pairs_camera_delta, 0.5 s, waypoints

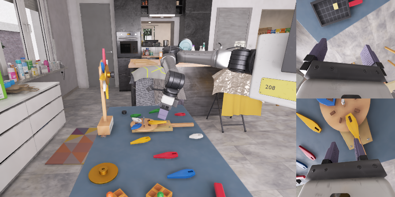R 70 74 805, -26 90 35, 23 -29 93, 44. L 310 42 226, -23 85 48, 60 -26 75, 94. Base. Camera 1159, -1 -95 -30

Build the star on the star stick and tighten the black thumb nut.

R: position x=+94 y=+34 z=-42 rotation rx=-1.1 ry=-13.5 rz=-16.6 grip=-1 | L: position x=+0 y=+0 z=+0 | base forward=+0 left=+0 turn_left=+0.0
